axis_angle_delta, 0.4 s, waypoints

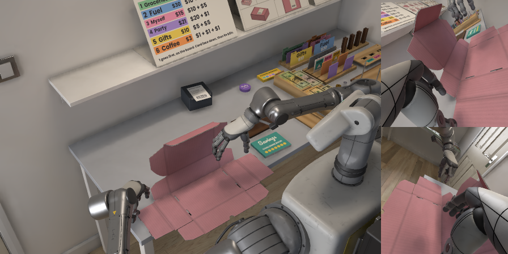R 545 -104 166, 2 7 -100, 35 93 7, 97, tips 9 -6 134, 25 108 136, 6 107 135, -11 107 131. L 618 244 72, 14 -27 -95, -45 84 -30, 31, tips 13 -18 135, 16 -84 136, 7 -47 80, -11 -43 72. Base. Camera -272 648 1198, 63 -44 -63, -59 -81 -3

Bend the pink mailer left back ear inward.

right position: -0.1 -0.1 0.1; gripper: 9.3; thumb: 0.0 -0.1 0.0; index: -0.3 0.1 0.0; middle: -0.1 -1.8 -0.3; ring: -0.1 -1.0 -0.1
left position: 0.0 0.0 0.0; gripper: 3.1; thumb: 0.0 0.0 0.0; index: 0.0 0.0 0.0; middle: 0.0 0.1 0.0; ring: 0.0 0.0 0.0
base: 0.0 0.0 0.0
